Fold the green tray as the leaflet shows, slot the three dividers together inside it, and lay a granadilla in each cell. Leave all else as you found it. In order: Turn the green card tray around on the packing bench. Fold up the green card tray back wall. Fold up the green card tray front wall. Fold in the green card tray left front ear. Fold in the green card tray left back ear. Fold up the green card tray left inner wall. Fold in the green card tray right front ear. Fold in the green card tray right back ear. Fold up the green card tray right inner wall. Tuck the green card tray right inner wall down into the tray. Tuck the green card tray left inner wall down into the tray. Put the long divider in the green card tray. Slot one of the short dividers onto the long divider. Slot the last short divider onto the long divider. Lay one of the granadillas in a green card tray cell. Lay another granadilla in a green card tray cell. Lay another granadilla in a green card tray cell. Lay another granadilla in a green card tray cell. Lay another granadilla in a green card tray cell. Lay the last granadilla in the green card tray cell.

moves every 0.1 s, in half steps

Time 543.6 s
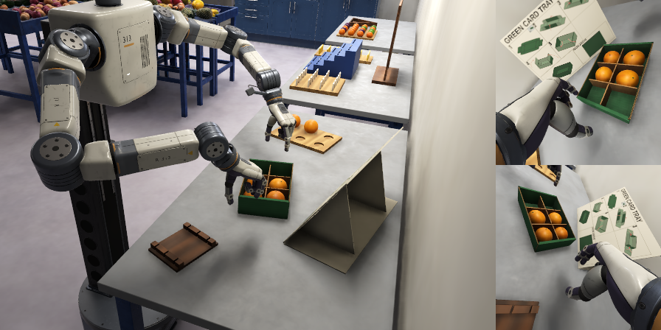C530 R503657482500600500585500553060t515509624i523584625m506584625r490541566l478539560e407610439 L534663579490599492432499573053t515500624i515407625m506457574r490460564l479461559e488599672

L562502616504490496500
L562504616504490498500r500499501
L562506618506490497500
L560510618506490497500
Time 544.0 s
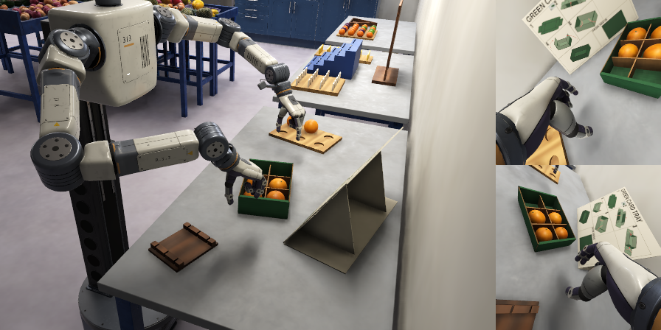C530 R503657482500600500585500553060t515509624i523584625m506584625r490541566l478539560e407610439 L546664602493600494427499568053t515500624i515407625m506457574r490460566l479461560e482594681

L560512618504490496500
L562514618504490496500e484484518
L559516614504490496500
L562514616504490496500
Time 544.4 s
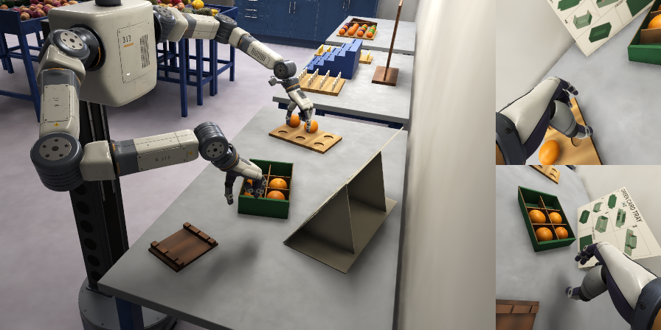C530 R503657482500600500585500553060t515509624i523584625m506584625r490541566l478539560e407610439 L557667625496600496423499563053t515500624i515407625m506457574r490460566l479461560e478591685

L560516616504490498500
L560516618506490497500
L560516616506490495500
L554514605504492496500
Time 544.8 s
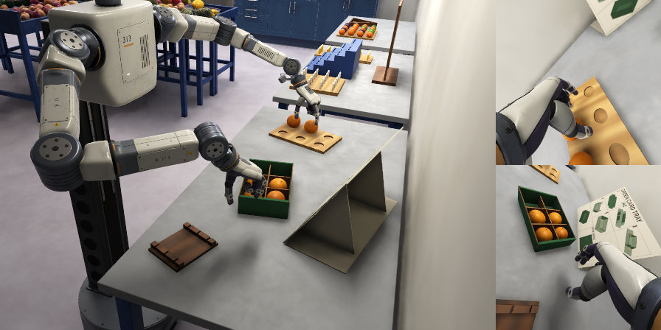C530 R503657482500600500585500553060t515509624i523584625m506584625r490541566l478539560e407610439 L569670648498600499418499558053t515500624i515407625m506457574r490460566l479461560e478592685

L548512589504494496500
L536510570504494498500
L526506549
L513504527
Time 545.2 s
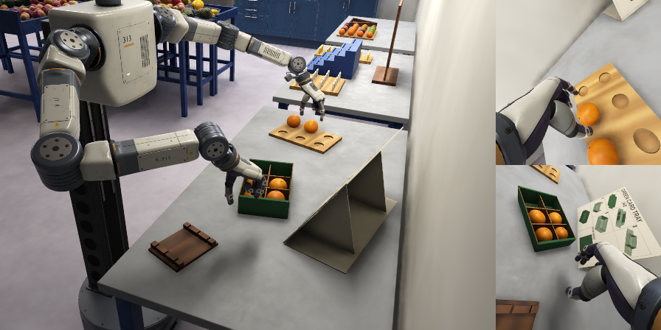C530 R503657482500600500585500553060t515509624i523584625m506584625r490541566l478539560e407610439 L576671661499600500417499555053t515500624i515407625m506457574r490460566l479461560e480596681

hold
hold
hold
hold
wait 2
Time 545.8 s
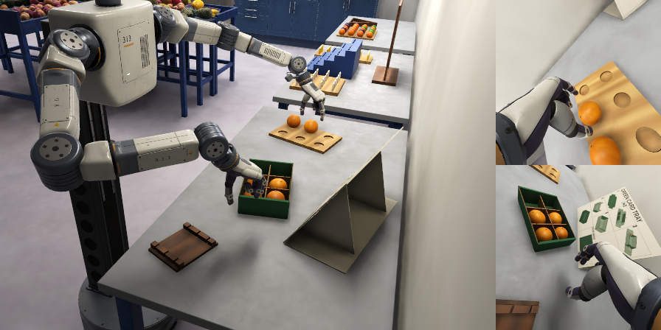C530 R503657482500600500585500553060t515509624i523584625m506584625r490541566l478539560e407610439 L576672661499600500417499555053t515500624i515407625m506457574r490460566l479461560e481597681

L500524502t500494500i500505500e507506491
L502546504
L502552504t500494500i500505500
L502540502t500494500i500505500
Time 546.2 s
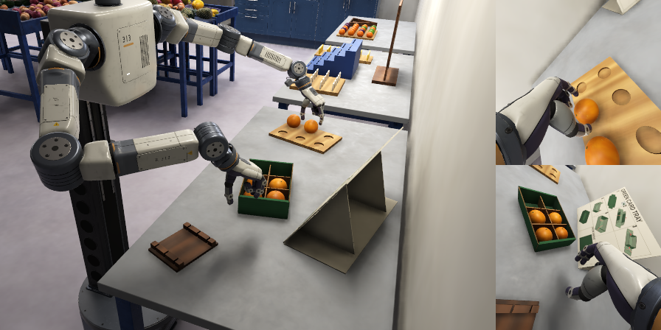C530 R503657482500600500585500553060t515509624i523584625m506584625r490541566l478539560e407610439 L576678662499600500417499555045t515494624i515412625m506457574r490460566l479461560e482600678

L500522500t500494500i500505500
L500510500t500495500i500505500
Lt500495500i500505500
Li500505500
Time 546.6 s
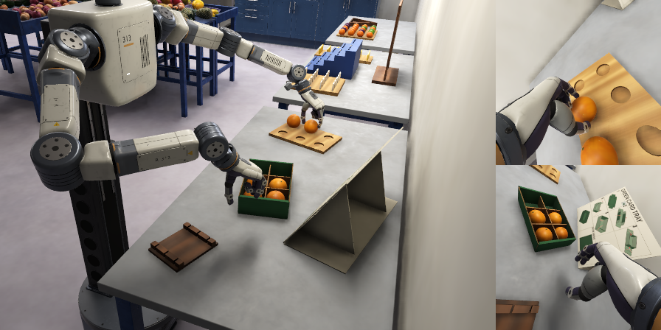C530 R503657482500600500585500553060t515509624i523584625m506584625r490541566l478539560e407610439 L576681662500600500417500555036t515489624i515417625m506457574r490460566l479461560e483601677

hold
Lt501492500i501508500m500500497r500500498l500499498
Lt501487499i501512499r500500497l501500497
Lm500500497r500500497l501499497
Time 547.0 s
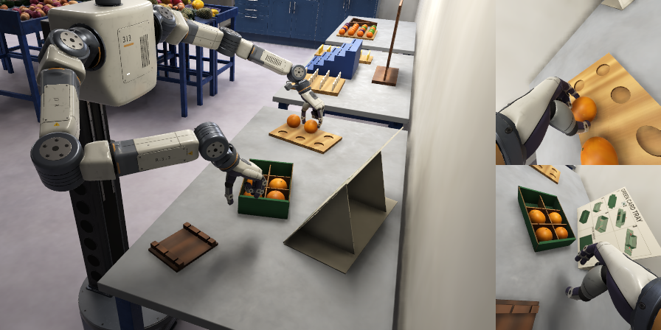C530 R503657482500600500585500553060t515509624i523584625m506584625r490541566l478539560e407610439 L576681662499600500417499555034t515487624i515419626m506457572r490460564l479461558e483601677

Lt501486498i501514498m500500497r500500497l501499497
Lm500500497r500500497
Li501514498m500500497r500500497l500500498
Lt500487499m500500497r500500497l500500498
hold
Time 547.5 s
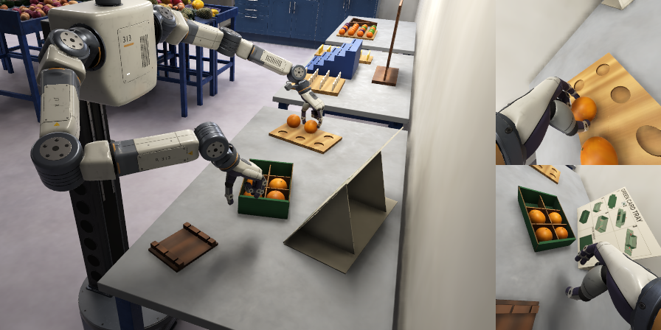C530 R503657482500600500585500553060t515509624i523584625m506584625r490541566l478539560e407610439 L576681662499600500417499555033t515486624i515420625m506457567r490460559l479460554e483601677

L500496500m500500497r500499497l500499498
L500488500
L500474500
L498458500m500499498r499499499l500499499
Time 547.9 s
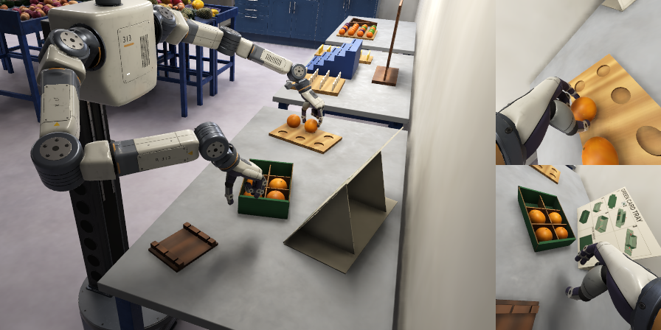C530 R503657482500600500585500553060t515509624i523584625m506584625r490541566l478539560e407610439 L576679662499600500417499555033t515486624i515421625m506457565r490459557l479459552e483600678

L495436489
L488412469500502500500
L477418438500506500500
L463448408500510500500
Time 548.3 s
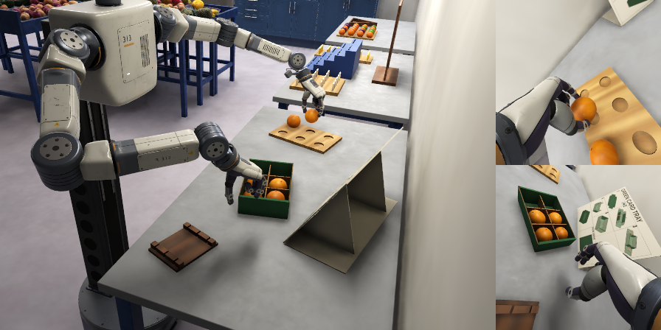C530 R503657482500600500585500553060t515509624i523584625m506584625r490541566l478539560e407610439 L574665656500600501417499556033t515486624i515421625m506456563r490458556l478458551e479592684

L452482383500512500500e491478513
L451496375500512500500
L451496375498512500500
L452496377498512500500
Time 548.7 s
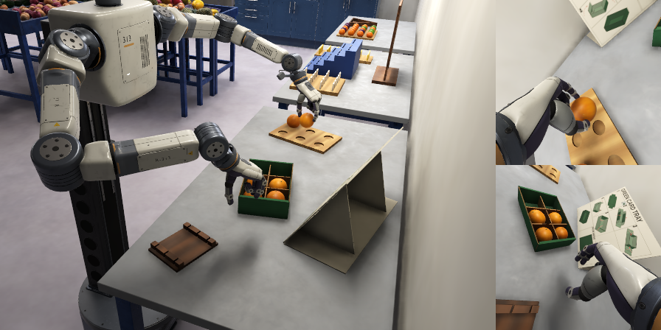C530 R503657482500600500585500553060t515509624i523584625m506584625r490541566l478539560e407610439 L565662633500600501422500563033t515486624i515421625m506456563r490458556l478458551e478590685

L450498377498512502500
L451498375500512502500
L451498375500512500500e529512471
L451500375498512500500e534512464
